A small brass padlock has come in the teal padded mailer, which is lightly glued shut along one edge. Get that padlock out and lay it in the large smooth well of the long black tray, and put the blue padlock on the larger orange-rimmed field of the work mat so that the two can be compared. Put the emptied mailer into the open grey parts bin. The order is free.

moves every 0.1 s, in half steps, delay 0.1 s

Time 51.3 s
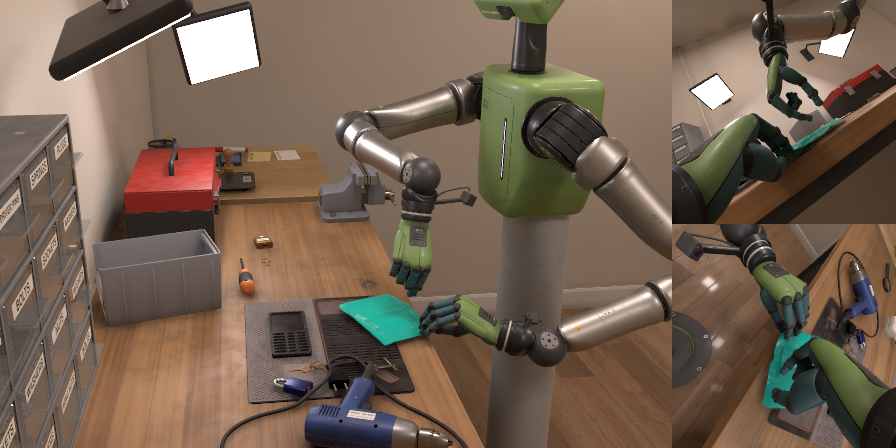C519 R537658613479589539506541409013t515527625i515567625m506543574r490540566l478539560e511597693 L545669590415547524545588487000t517455621i522442626m504445625r488449622l472447609e672641590

R503510507512498504500e509512484
R502506504
R502502501502500501500
R500500500
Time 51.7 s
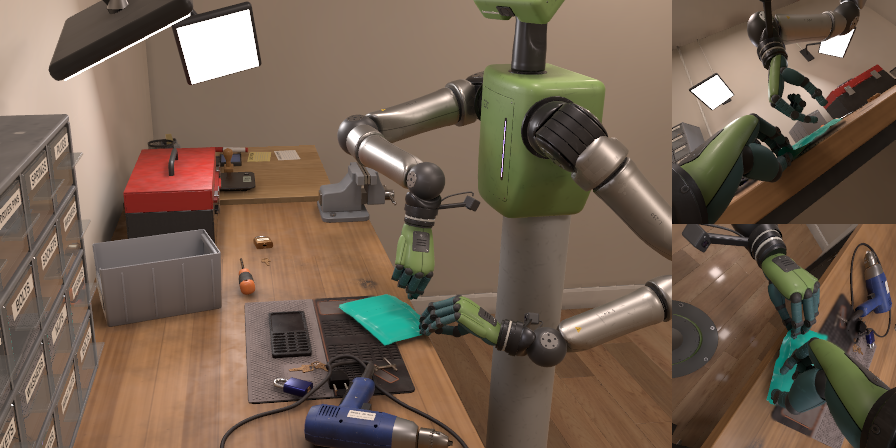C519 R538659614477587544506547412014t515526625i515567625m506543575r490540566l478540560e512599691 L545669589415547524545588487000t517455621i522442626m504445625r488449622l472447609e672641590

hold
hold
hold
L500500503
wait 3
R500506500500498500500e503512500 L500500500500506500500
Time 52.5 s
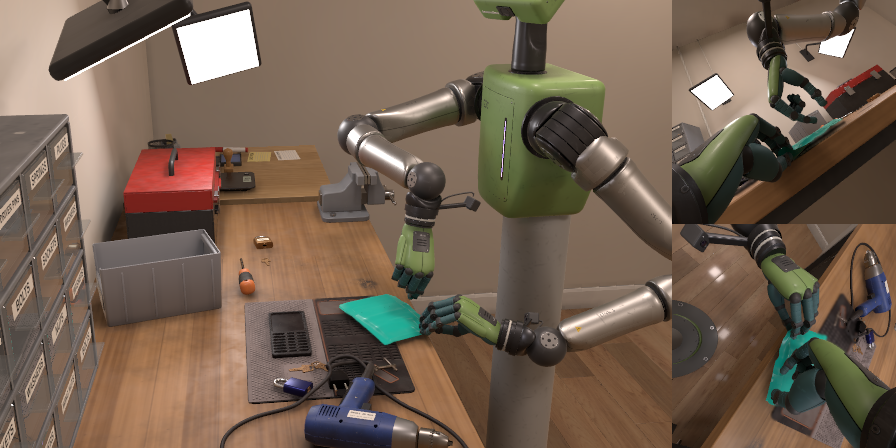C519 R538659614477587544506546412014t515526625i515567625m506543575r490540566l478540560e512599691 L545669590415547524545589487000t517455621i522442626m504445625r488449622l472447609e672641591

R501514498499494502500e504522501 L500500497498510499500
R500516497500494503500e506526502 L500500497498514499500
R501516498500494503500e506526502 L500500497500514500500
R500516497
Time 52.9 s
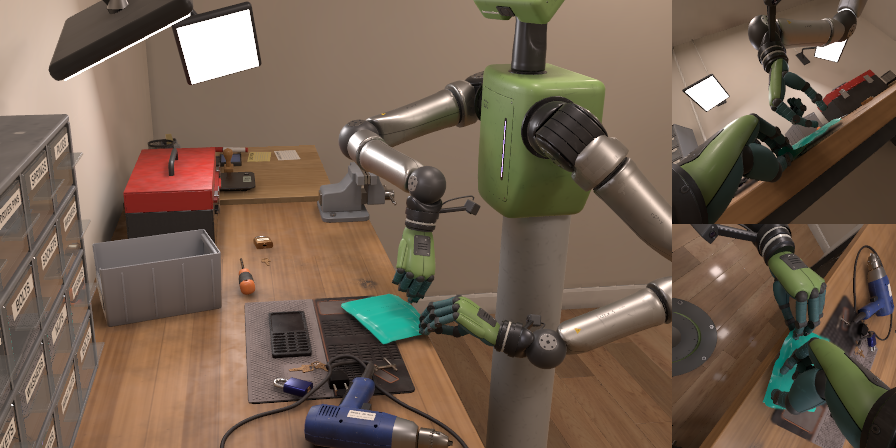C519 R537662613474586543509547412014t515526625i515567625m506543575r490540566l478540560e514604691 L545669590417547531544588483000t517455621i522442626m504445625r488449622l472447609e670640584

R500516500
R500514500 L499500502
R500514500
R500516500
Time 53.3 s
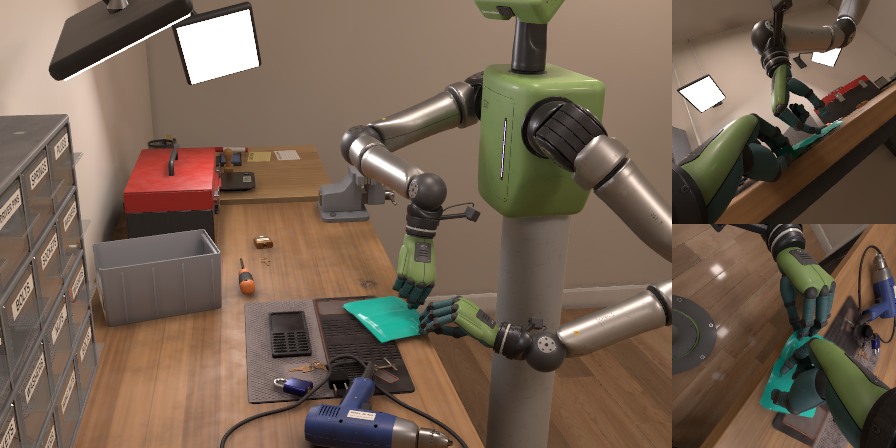C519 R538665613474586543509547412014t515526625i515567625m506543575r490540566l478540560e514605691 L545669590418547532543588483000t517455621i522442626m504445625r488449622l472447609e670640583

R500514500
R500508500
R500504500500498500500
R499504502
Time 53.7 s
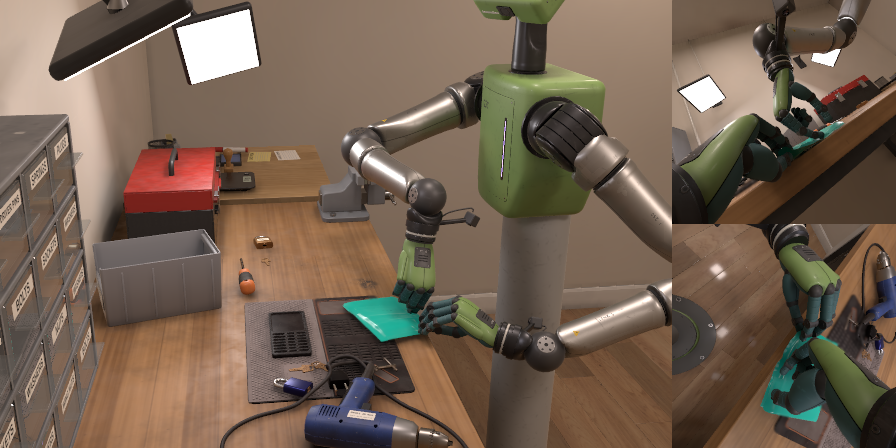C519 R538667613473586543510546412013t515526625i515565625m506543575r490540566l478540560e514606691 L545669590418547532543588483000t517455621i522442626m504445625r488449622l472447609e670640583

R499504502500500500500
Ri499503501
R501504506i499504501
R500504510
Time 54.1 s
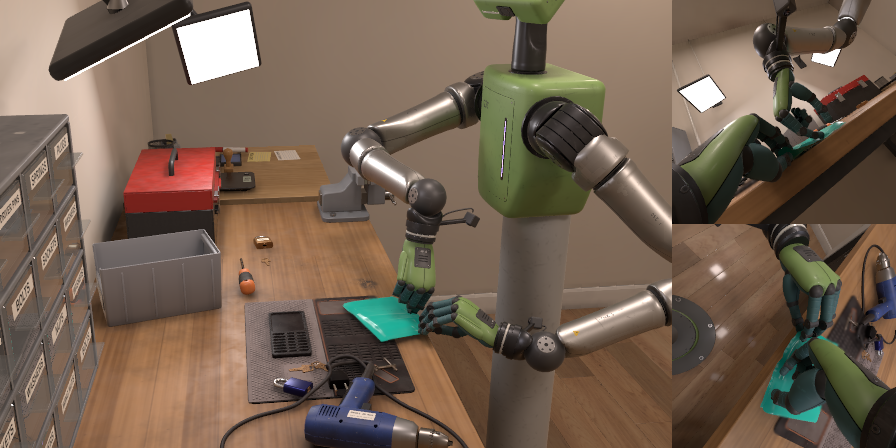C519 R538667613473587542510546412013t515526625i515565625m506543575r490540566l478540560e514607691 L545669590418547532543588483000t517455621i522442626m504445625r488449622l472447609e670640583

R499506512i499505501
R498506510i500504501
R498506510i500504501
R496508512
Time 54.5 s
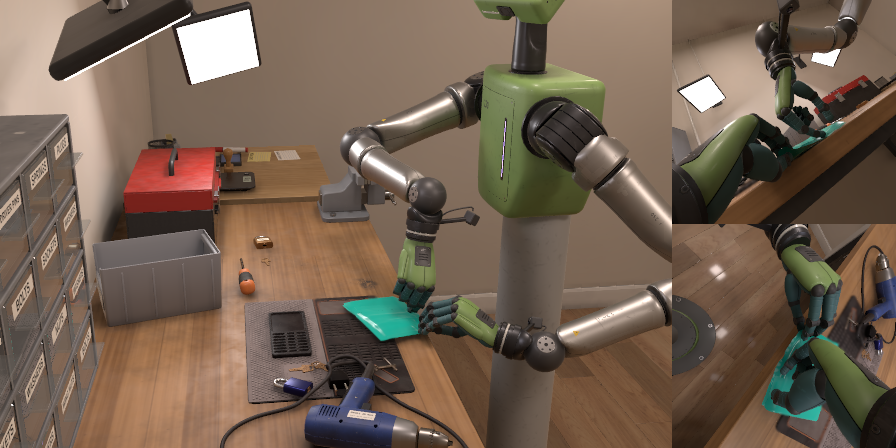C519 R538667614473587542510545412014t515526625i515567625m506543575r490540566l478540560e514606692 L545669590418547532543588483000t517455621i522442626m504445625r487449622l472447609e670640583

R495508514
R495508514
R492508514
R492508514
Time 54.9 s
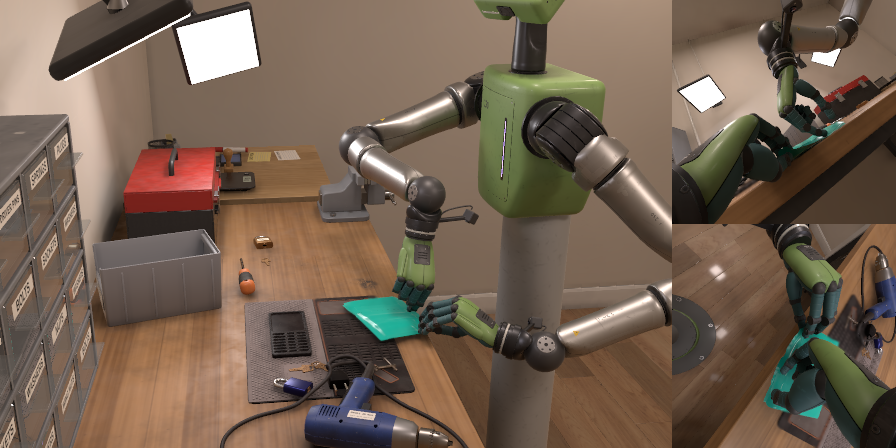C519 R538667616473587541510545411014t515526625i515568625m506543575r490540566l478540560e513606694 L545669590418547532543588483000t517455621i522442626m504445625r487449622l472447609e670640583

hold
hold
hold
R495508511
R492508514
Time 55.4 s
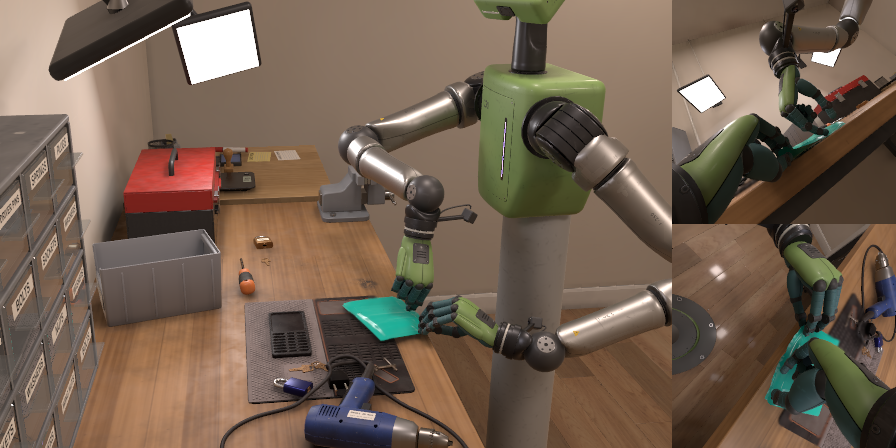C519 R537667617473587541510545411015t515526625i515569626m506543575r490540566l478540560e513606695 L545669590418547532543588483000t517455621i522442626m504445625r487449622l472447609e670640583

R493510517i500501500
R493510517
R490510518i500498500
R490510518i501496500
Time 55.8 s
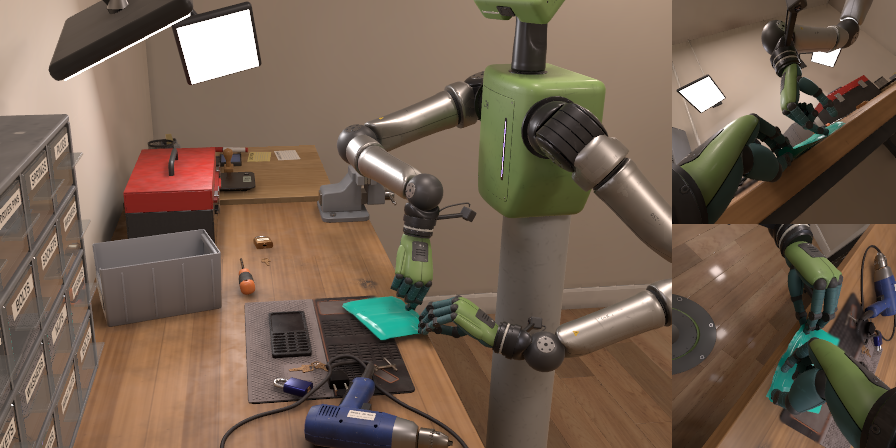C519 R537666618473587541511544411017t515526625i514572626m506543575r490540566l478540560e512606697 L545669590418547532543588482000t517455621i522442626m504444625r487449622l472447609e670640583

Ri501495500
R494512513i501493500
Ri501492499
Ri501491499
Ri501490499
R492512514i501489499
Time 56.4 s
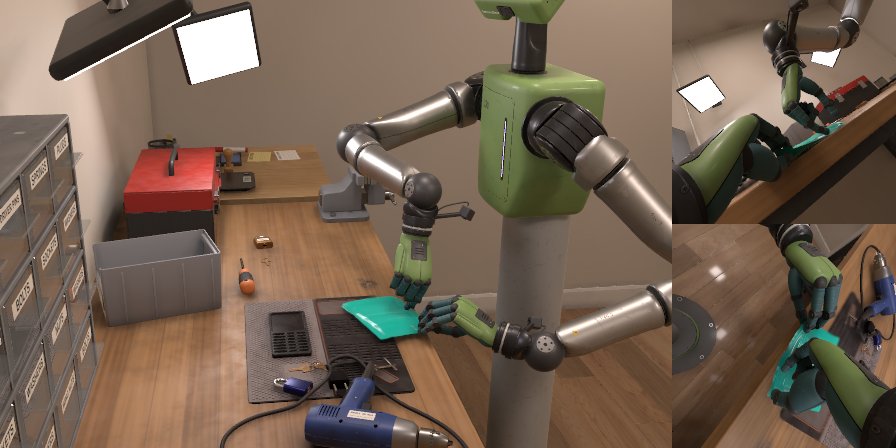C519 R536666619473588540511544411017t515526625i514572626m506543575r490540566l478540560e512606697 L545669590418547533543588482000t517455621i523442626m504444625r487449622l472447609e670640583

R490512518i502488498
R489514519
R489514519i502487497
R490514522i502486497 Li497519492
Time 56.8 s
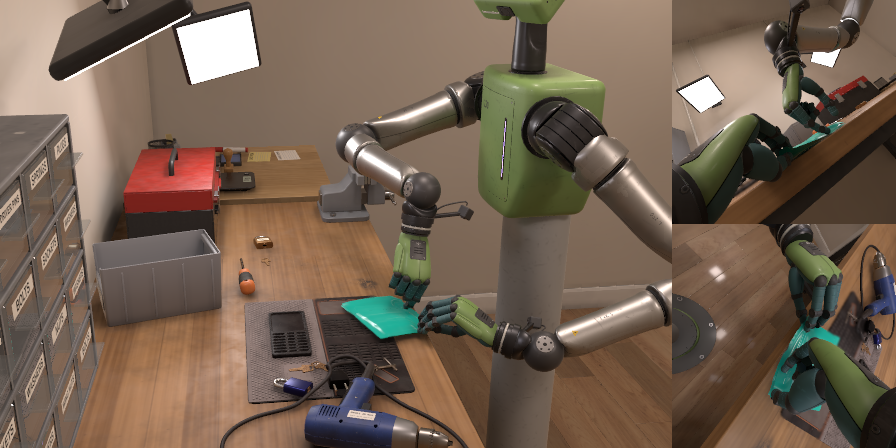C519 R536666619473588540511544411016t515526625i514572626m506543575r490540566l478540560e511606698 L545670591418547533543588482000t518455621i523442626m504444625r487449622l472447609e670640583

R490514522e498510513
R491510516i501493499e501518513
R497502508i499505501e504518508
R497500508i499508502
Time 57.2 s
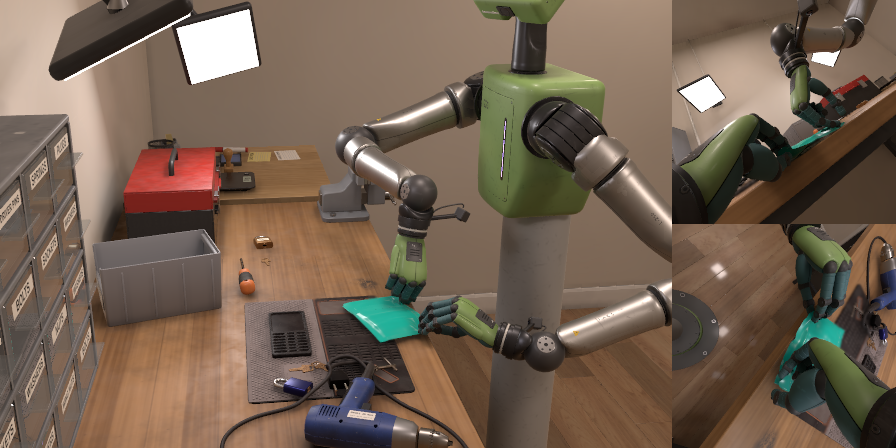C519 R534668623474587542510546412010t515526625i516559624m506543575r490540566l478540560e511609701 L545669590418547532543588482000t517454621i520441626m504445624r488449622l472447609e670640583

R497500508i498509502
R497502505i498510502
Ri498510502
Ri498510502
Ri498511502
R497504500i498512502
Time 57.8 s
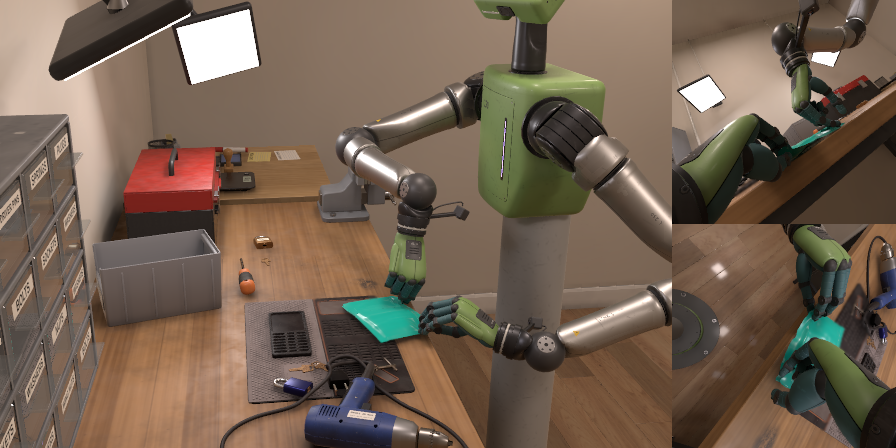C519 R534668624474587542510546412012t515526625i516562624m506543575r490540566l478540560e511609702 L545669590418547532543588482000t517454621i520441626m504445624r488449622l472447609e670640583

R504496498500500500500i498513502
R510488492497500500500i498514502
R513486485
R512484479498500499500i499507500
R509484472i500498500
